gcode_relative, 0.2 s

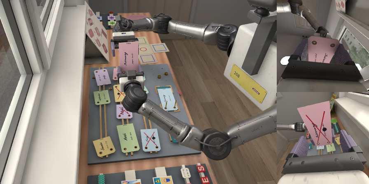R 563 -251 342, 26 96 -9, 96 -26 -2, 88. L 568 -189 282, -25 -97 2, 97 -25 -3, 75. Base. Camera 862 577 894, -30 -68 -66, -92 38 3

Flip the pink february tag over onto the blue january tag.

T1 G91 G1 X-11.3 Y-42.5 Z-14.0 A-5.8 B1.5 C-0.1 S88.1
T2 G91 G1 X-32.9 Y5.6 Z-27.0 A14.7 B-3.9 C-0.7 S69.4
